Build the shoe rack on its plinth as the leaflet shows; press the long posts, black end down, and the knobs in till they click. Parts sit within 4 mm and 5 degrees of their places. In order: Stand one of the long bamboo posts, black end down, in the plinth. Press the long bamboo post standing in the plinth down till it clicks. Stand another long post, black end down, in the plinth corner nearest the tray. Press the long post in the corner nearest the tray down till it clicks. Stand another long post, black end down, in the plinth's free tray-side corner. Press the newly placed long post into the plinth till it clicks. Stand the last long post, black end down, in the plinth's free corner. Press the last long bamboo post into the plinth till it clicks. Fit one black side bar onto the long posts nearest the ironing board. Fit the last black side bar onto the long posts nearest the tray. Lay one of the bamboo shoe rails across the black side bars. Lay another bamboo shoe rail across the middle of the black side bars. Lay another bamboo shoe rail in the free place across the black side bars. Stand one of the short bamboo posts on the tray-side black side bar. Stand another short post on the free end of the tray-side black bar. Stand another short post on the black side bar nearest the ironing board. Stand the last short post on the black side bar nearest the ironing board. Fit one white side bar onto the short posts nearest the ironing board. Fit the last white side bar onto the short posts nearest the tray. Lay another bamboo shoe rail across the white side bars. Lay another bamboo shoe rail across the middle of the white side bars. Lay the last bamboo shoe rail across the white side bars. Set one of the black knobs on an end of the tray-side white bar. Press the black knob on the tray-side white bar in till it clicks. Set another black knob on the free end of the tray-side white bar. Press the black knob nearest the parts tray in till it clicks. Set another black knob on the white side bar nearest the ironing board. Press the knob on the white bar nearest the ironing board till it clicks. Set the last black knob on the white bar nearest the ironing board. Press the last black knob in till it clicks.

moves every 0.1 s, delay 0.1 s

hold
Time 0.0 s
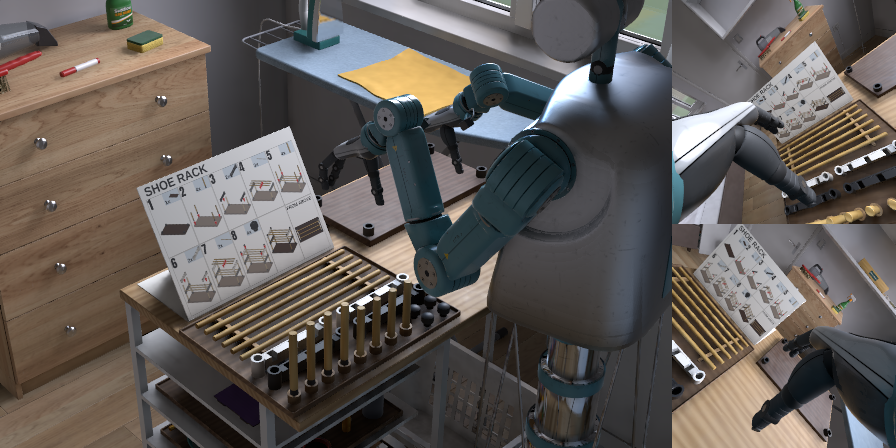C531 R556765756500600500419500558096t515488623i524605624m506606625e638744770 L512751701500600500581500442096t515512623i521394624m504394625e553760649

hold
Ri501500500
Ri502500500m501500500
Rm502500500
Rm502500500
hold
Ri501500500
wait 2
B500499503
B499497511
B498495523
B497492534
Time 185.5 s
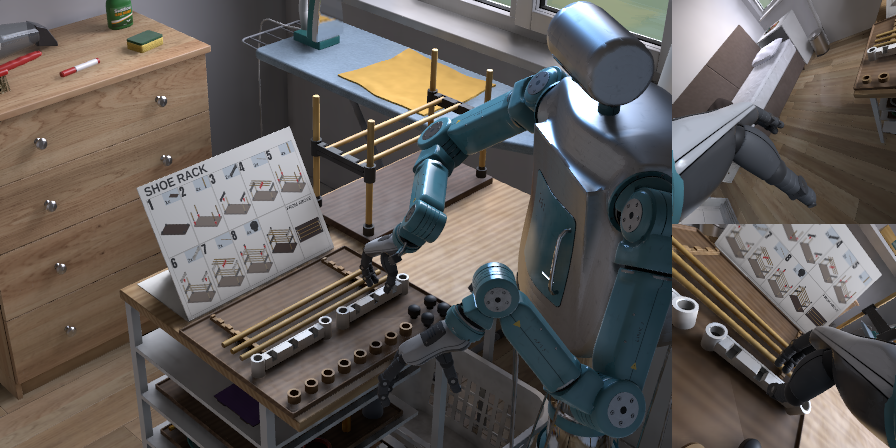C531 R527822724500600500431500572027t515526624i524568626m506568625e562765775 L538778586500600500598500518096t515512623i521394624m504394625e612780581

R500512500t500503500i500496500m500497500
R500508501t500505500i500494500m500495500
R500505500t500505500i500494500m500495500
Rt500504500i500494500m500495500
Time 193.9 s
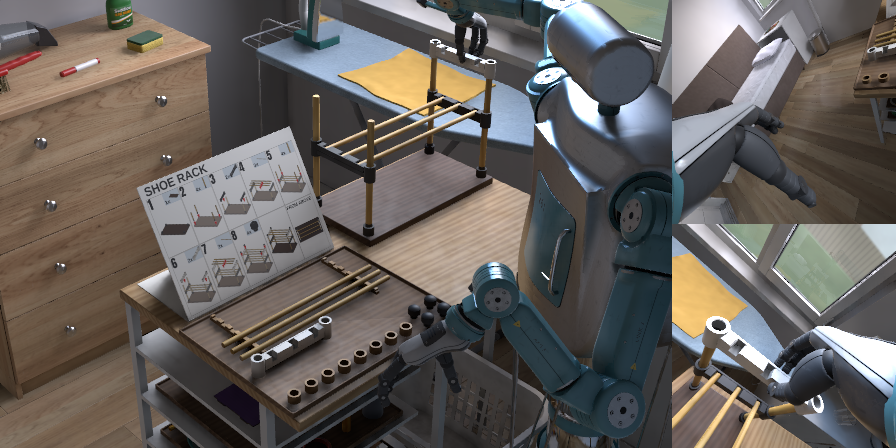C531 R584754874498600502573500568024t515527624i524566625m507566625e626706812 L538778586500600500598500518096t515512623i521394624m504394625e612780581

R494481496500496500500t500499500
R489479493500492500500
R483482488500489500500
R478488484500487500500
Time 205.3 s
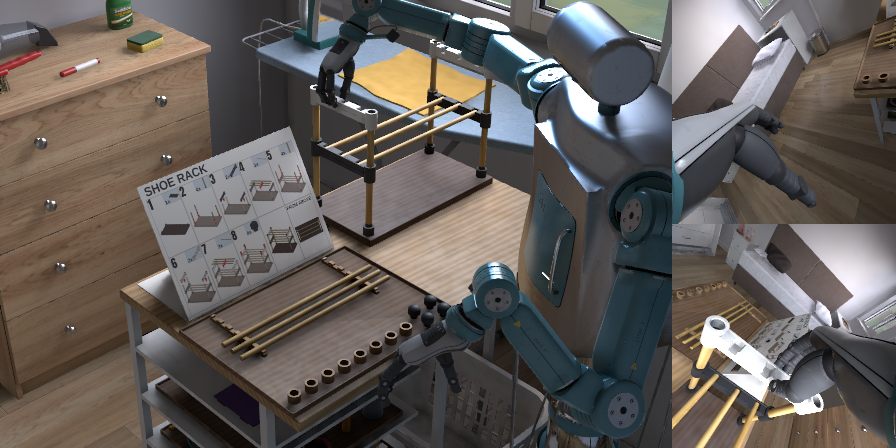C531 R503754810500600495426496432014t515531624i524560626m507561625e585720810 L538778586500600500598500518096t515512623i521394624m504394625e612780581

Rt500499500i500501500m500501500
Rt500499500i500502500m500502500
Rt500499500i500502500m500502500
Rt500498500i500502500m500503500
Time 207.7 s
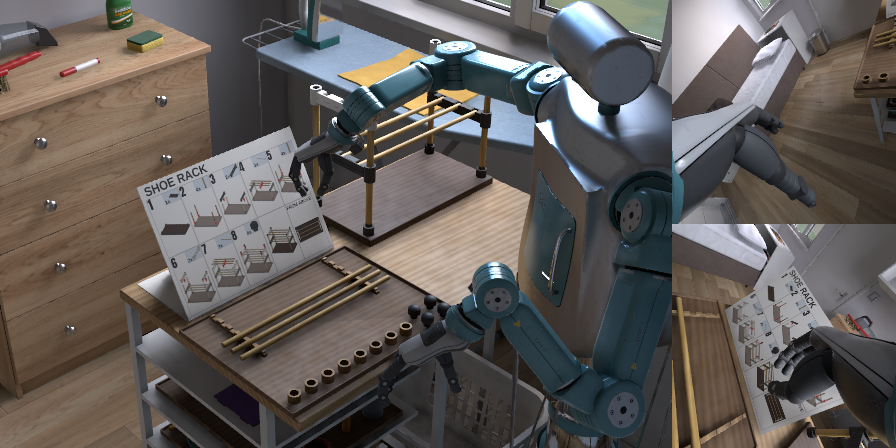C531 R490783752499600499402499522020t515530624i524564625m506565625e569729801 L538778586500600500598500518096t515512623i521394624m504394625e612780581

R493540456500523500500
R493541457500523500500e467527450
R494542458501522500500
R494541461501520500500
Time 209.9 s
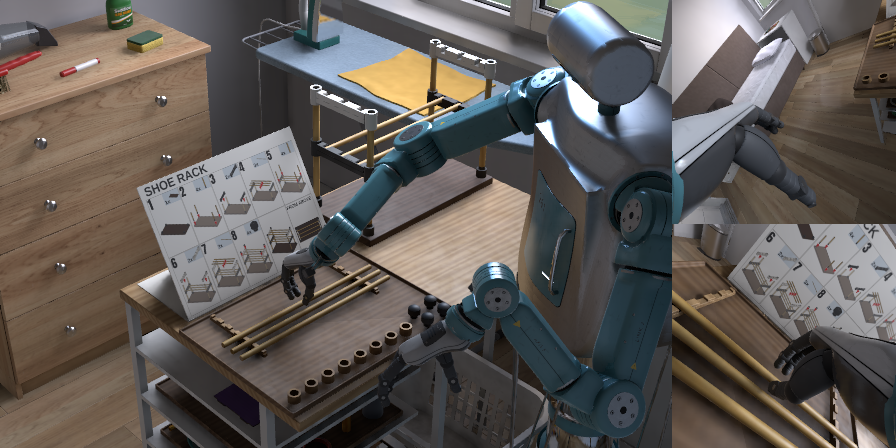C531 R485828721500600500431500572020t515529624i524564625m506565625e548757756 L538778586500600500598500518096t515512623i521394624m504394625e612780581

R501504499i500495500m500495500
R501502499t500504500i500495500m500495500
Rt500504500i500495500m500495500
Ri500495500m500495500
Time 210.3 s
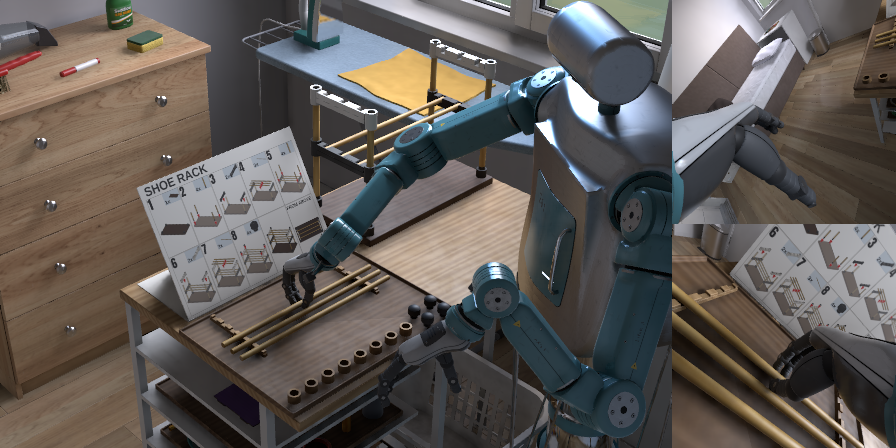C531 R485830720500600500431500572011t515533624i524559625m506559625e548758755 L538778586500600500598500518096t515512623i521394624m504394625e612780581

Rt500502499i500499499m500498499
Rt501508497i499497498m499496497
Rt501514495i498495497m499494496
Rt501516495i498493498m499493497
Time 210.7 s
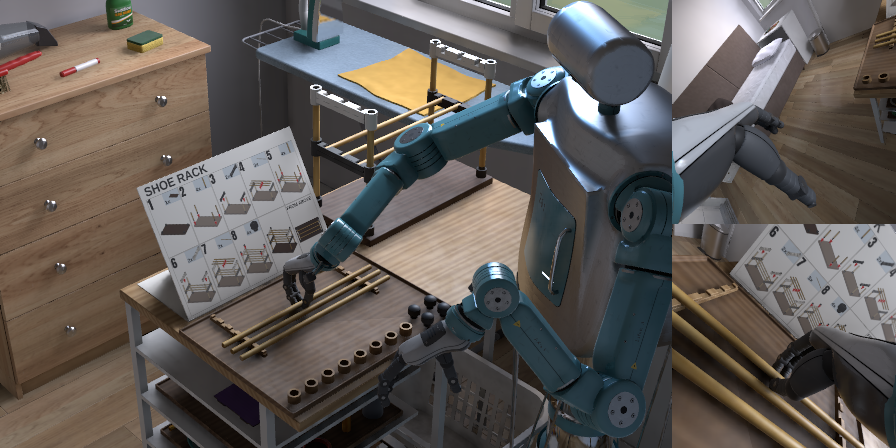C531 R485830720500600500431500572008t515534624i524557625m507557625e548758755 L538778586500600500598500518096t515512623i521394624m504394625e612780581

hold
R500498500t502514495
R500492500
R499484501
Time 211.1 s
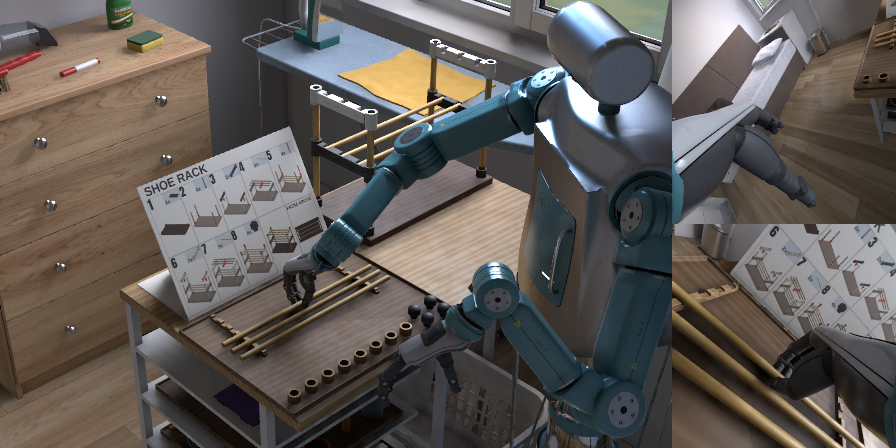C531 R485830720500600500430500572007t515535624i523557625m506557625e548758755 L538778586500600500598500518096t515512623i521394624m504394625e612780581

R498473504500499500500
R497462508
R496452514500497500500
R494446517500496499500e496473526
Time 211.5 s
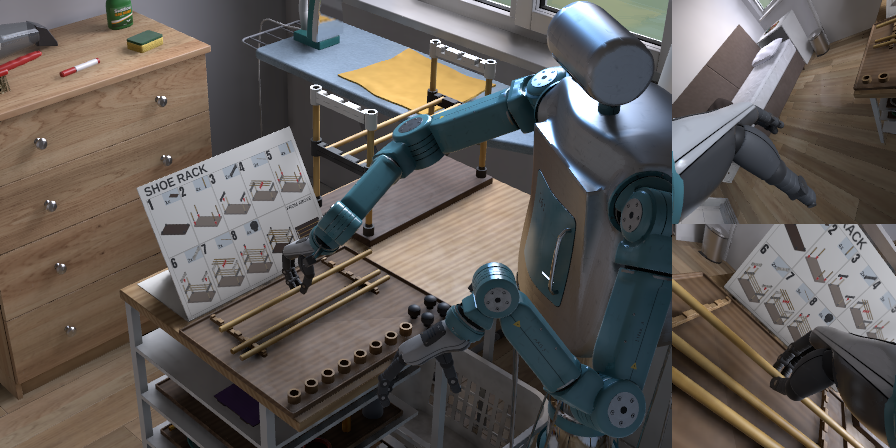C531 R484819722500600500430500571007t515535624i523558625m506557625e547754760 L538778586500600500598500518096t515512623i521394624m504394625e612780581

R492443520500496499500e497470526
R492442522500495500500e500471525
R492442523500495500500e502472523
R492442523500495499500e502472519
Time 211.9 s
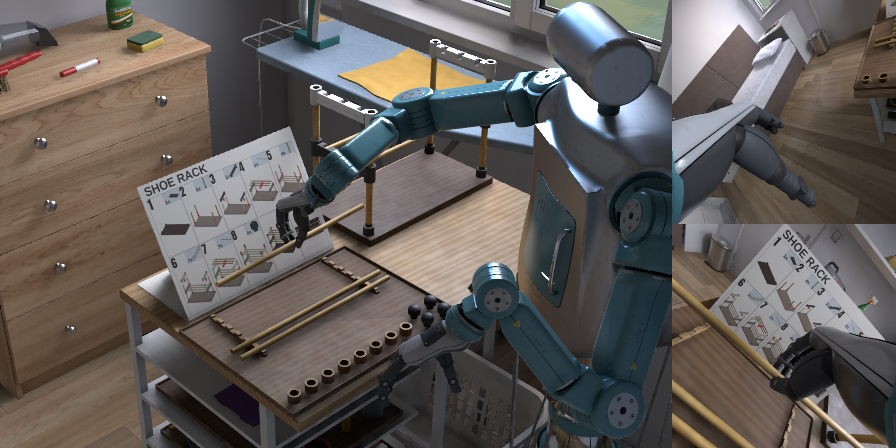C531 R481794730499600500425500566007t515535624i523558625m506557625e546742771 L538778586500600500598500518096t515512623i521394624m504394625e612780581

R492442524500495499500t501513496e503473517
R492442524500495500500e504474516
R494443525500495500500e505474515
R495446526500495500500
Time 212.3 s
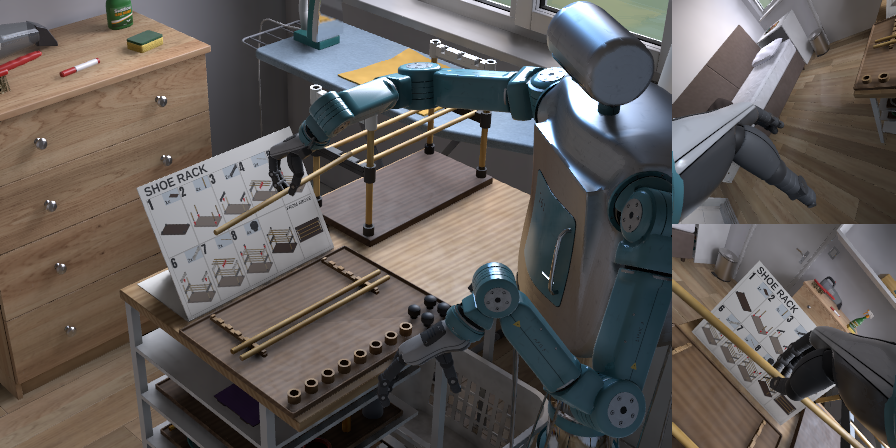C531 R478769741500600499420500560007t515535624i523557625m506557625e548730779 L538778586500600500598500518096t515512623i521394624m504394625e612780581

R498452527500496500500
R502461529500497500500
R508470533
R514478538
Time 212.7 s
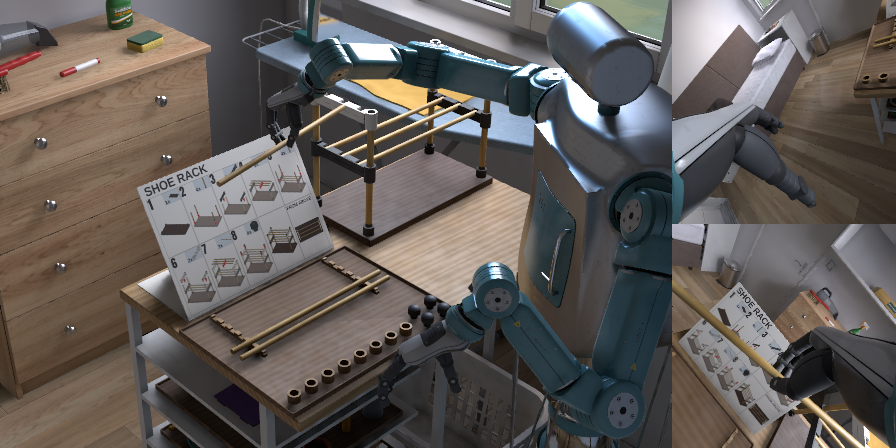C531 R477748753500600499417500555007t515535624i523557625m506557625e551721785 L538778586500600500598500518096t515512623i521394624m504394625e612781581

R521485545501501500500
R527490550500502499500
R530494553500503499500
R531496554500504500500
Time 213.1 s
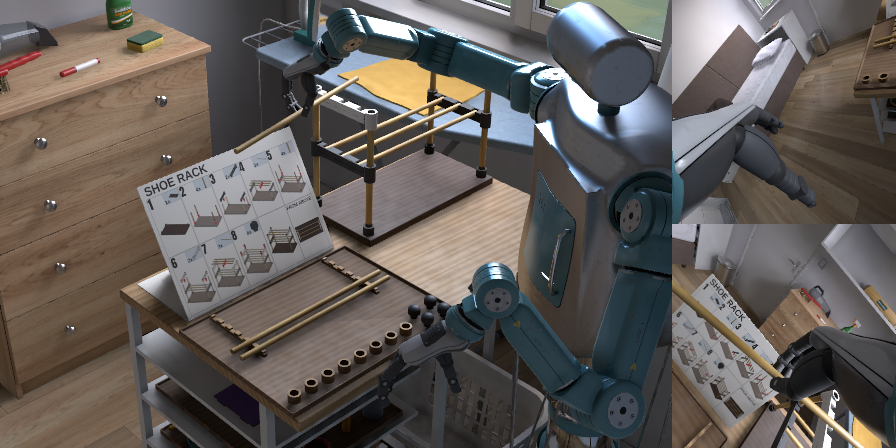C531 R486741772500600500417500556007t515535624i523557625m506557625e563719797 L538778586500600500598500518096t515512623i521394624m504394625e612781581

R532497554500504500500
R532498554500504500500
R532498554500504500500t500513495i499493497
R533498554500505499500
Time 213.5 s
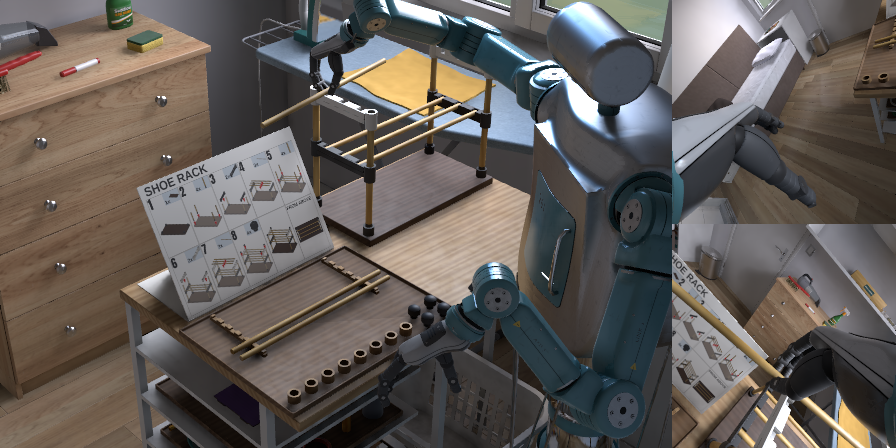C531 R500739795499600500420500561007t515535624i523557625m506557625e582718809 L538778586500600500598500518096t515512623i521394624m504394625e612781581

R533498554500505499500
R533499554500504500500
R533499554500504500500e538499506
R532499554500504500500e533501503
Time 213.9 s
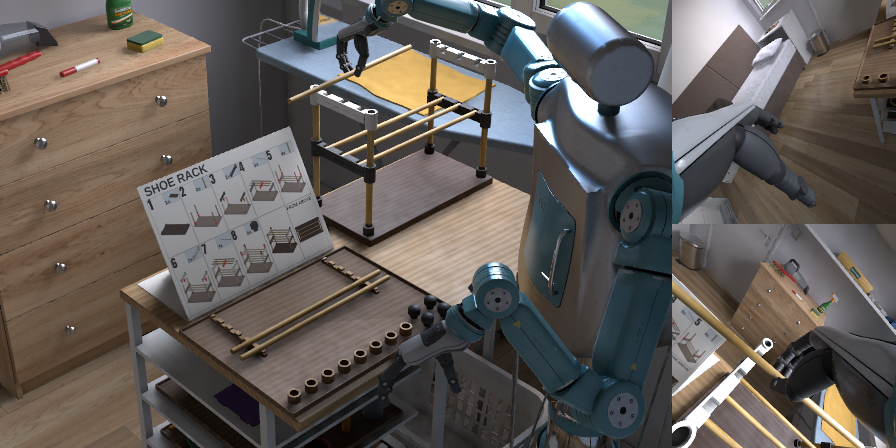C531 R514739819500600499425500566007t515535623i523557625m506557625e601715814 L538778586500600500598500518096t515512623i521394624m504394625e612781581

R531501552500504500500
R530504549501504499500
R525508541501503500500
R519512532501503500500
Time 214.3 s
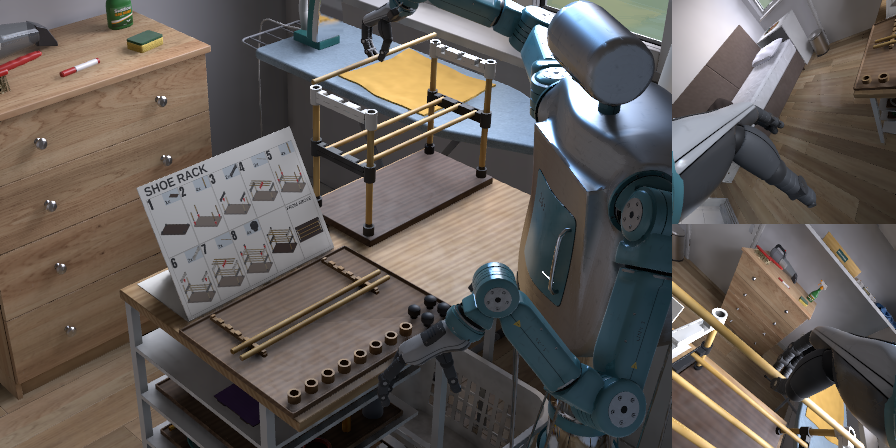C531 R528739841500600499429501570007t515535623i523557625m506557625e614715815 L538778586500600500598500518096t515512623i521394624m504394625e612780581

R513513521
R507513511500501500500
R503509505
R500504501
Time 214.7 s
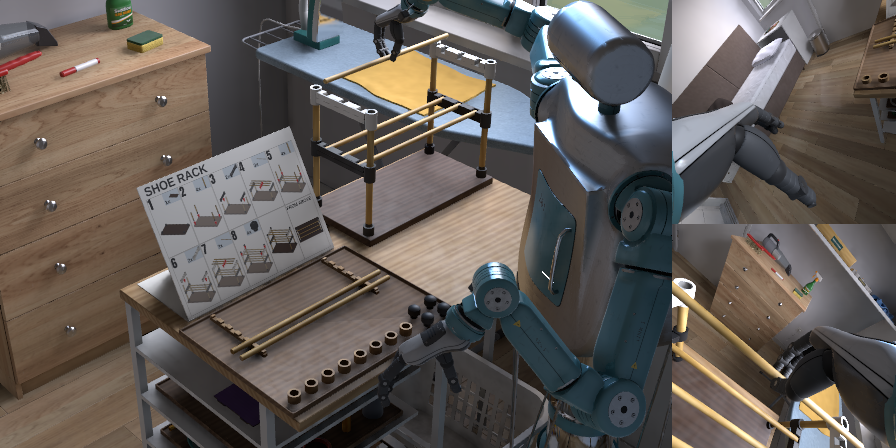C531 R535745851500600500431500572007t515535623i523557625m506557625e619715814 L538778586500600500598500518096t515512623i521394624m504394625e612780581

R500501500
R500500500
R500500500
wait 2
R498503500499500501500
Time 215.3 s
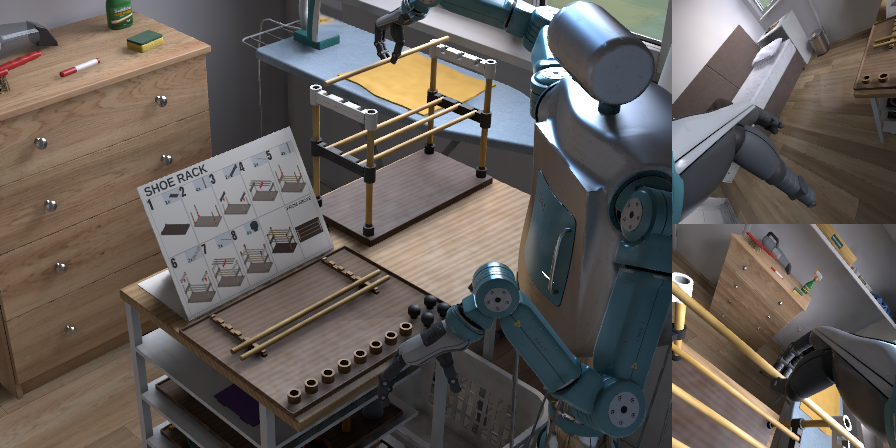C531 R535746852500600500431500572007t515535623i523557625m506557625e620715814 L538778586500600500598500518096t515512623i521394624m504394625e612780581

R497506500497500503500
R498509500
R500510500498500502500
R501507500
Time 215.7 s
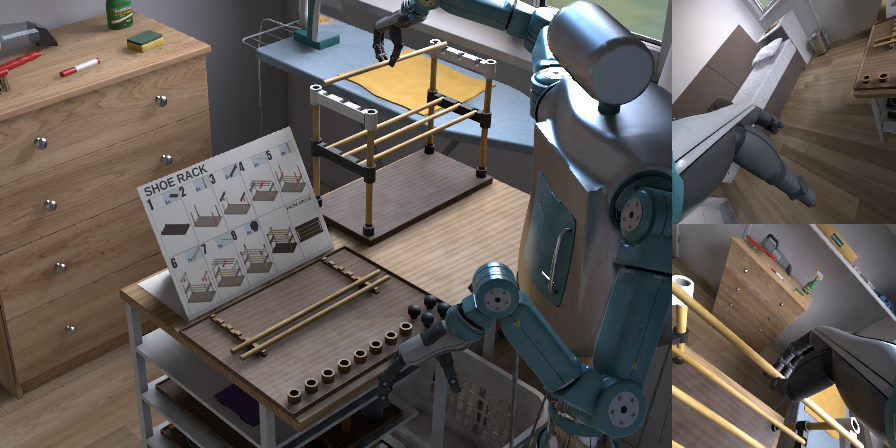C531 R534748852497600497431500572007t515535623i523557625m506557625e620716814 L538778586500600500598500518096t515512623i521394624m504394625e612780581

R501504501
hold
hold
R500500500
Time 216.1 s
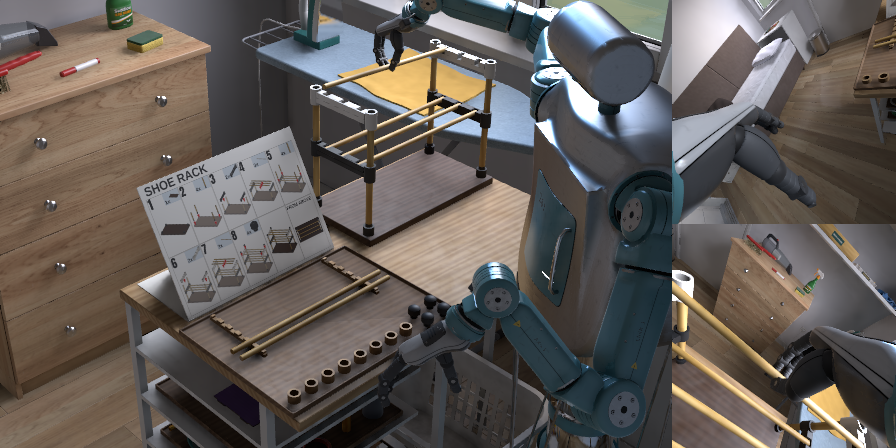C531 R534751852496600496431500572007t515535623i523557625m506557625e621716814 L538778586500600500598500518096t515512623i521394624m504394625e612780581

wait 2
R501501501501500499500
R503503501
R502506501502500498500t501513496m500492496
R501507501503500497500
R499507499
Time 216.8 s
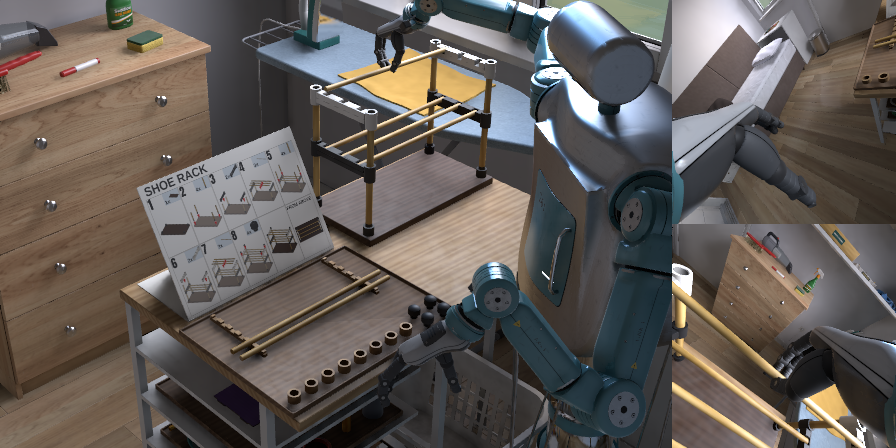C531 R535752852498600498431500572007t515535623i523557625m506557625e622716814 L538778586500600500598500518096t515512623i521394624m504394625e612780581

R499506499501500499500
R499503499501500499500
R499501499
hold
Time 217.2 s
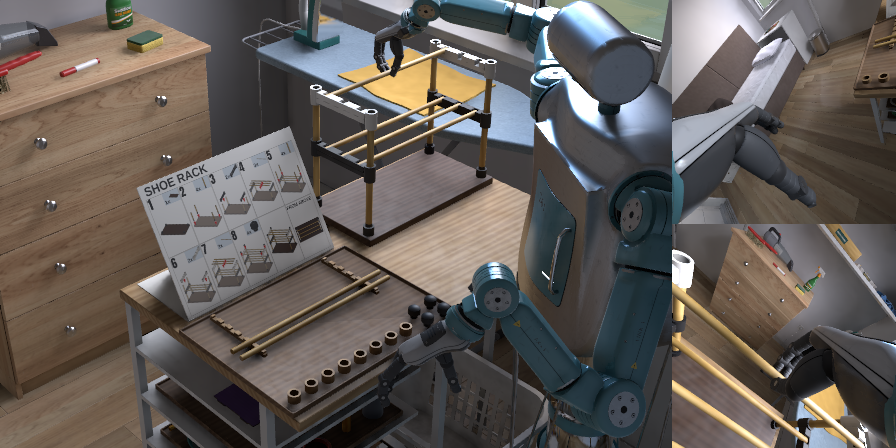C531 R535754852501600500431500572007t515535624i523557625m507557625e621715814 L538778586500600500598500518096t515512623i521394624m504394625e612780581

hold
Rt501510497i499496498m499495497
R500499500t500503499i500499499m500498499
R500498500t500499500i500501500m500501500
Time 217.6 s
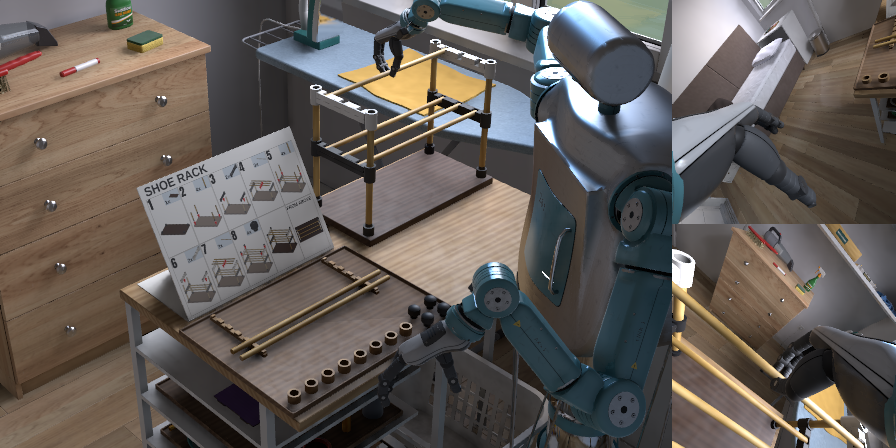C531 R534754852501600500431500572007t515535624i523557625m506557625e621715814 L538778586500600500598500518096t515512623i521394624m504394625e612780581

Rt500499500i500501500m500501500
Rt500498500i500502500m500502500
Rt500498500i500502500m500502500
Rt500497500i500503500m500503500
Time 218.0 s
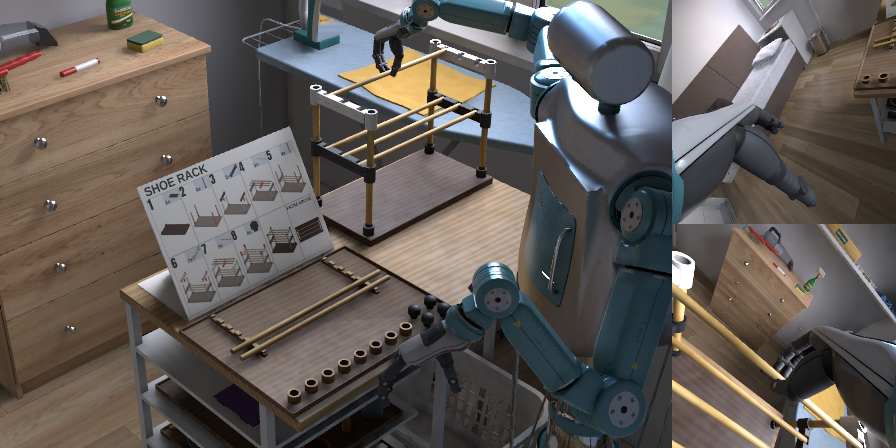C531 R534754852501600500431500572012t515532624i523559625m506559625e621715814 L538778586500600500598500518096t515512623i521394624m504394625e612780581

R500499500i500503500m500505500
R500494499i500503500
R499487497i500503501
R495482489
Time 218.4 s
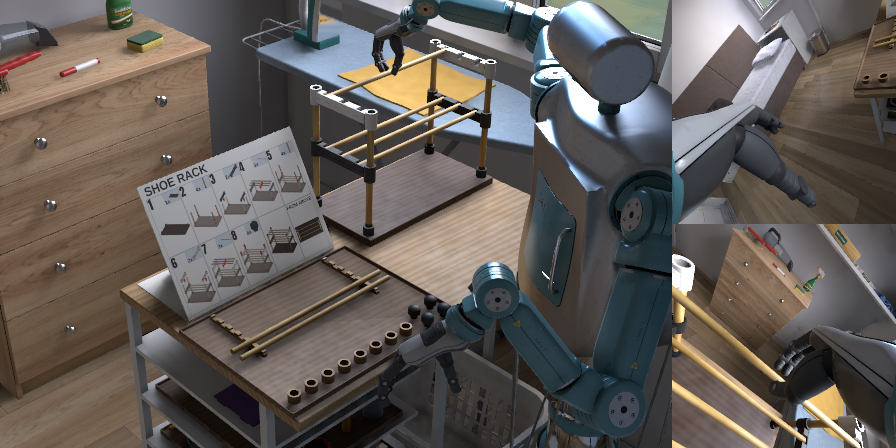C531 R534752852501600500431500572018t514530624i523563625m507564625e621715814 L538778586500600500598500518096t515512623i521394624m504394625e612780581

R491479480
R485481467500499500500
R480485457
R478489450500499500500e478503501
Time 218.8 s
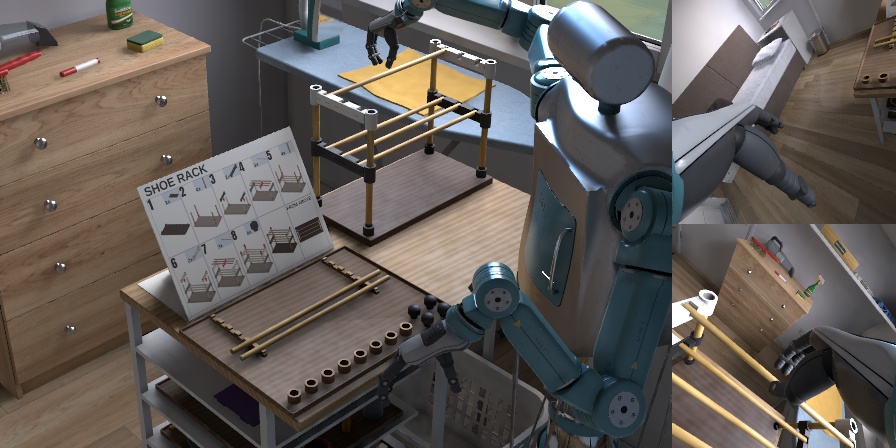C531 R529744841501600501430500572019t514530624i523564626m507564625e617714815 L538778586500600500598500518096t515512623i521394624m504394625e612780581

R476493446
R475497444500498500500
R474499443
R475502443
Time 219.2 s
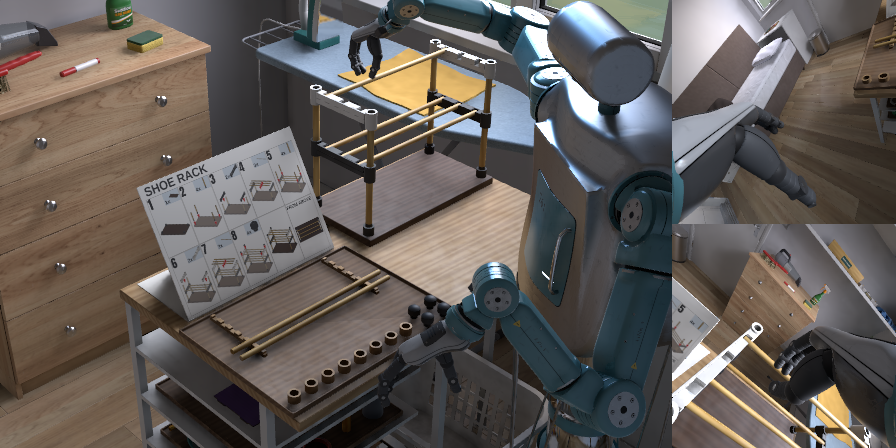C531 R519741817500600501429500570019t514530624i523564626m507564625e607715815 L538778586500600500598500518096t515512623i521394624m504394625e612780581

R476505444499499500500
R478511447
R480518450500499500500
R483527452500499500500
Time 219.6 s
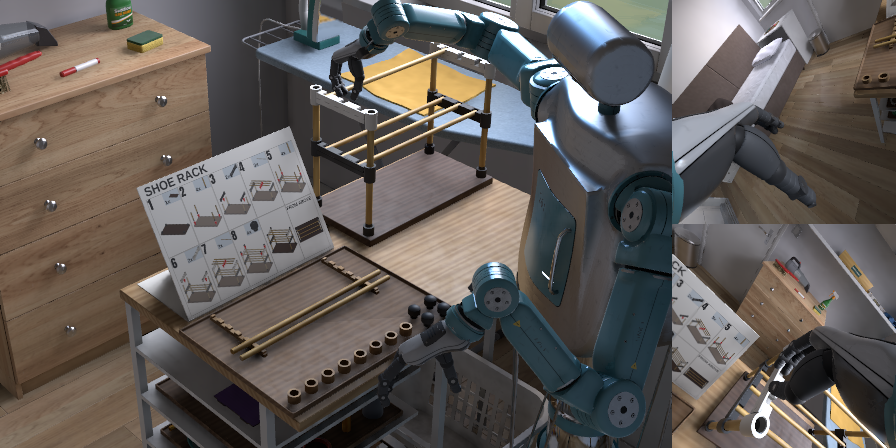C531 R508745794500600500428500570019t514530624i523564626m507564625e589717812 L538778586500600500598500518096t515512623i521394624m504394625e612780581

R485534453
R487539454499499500500
R488541455
R489543455500499500500e471514481
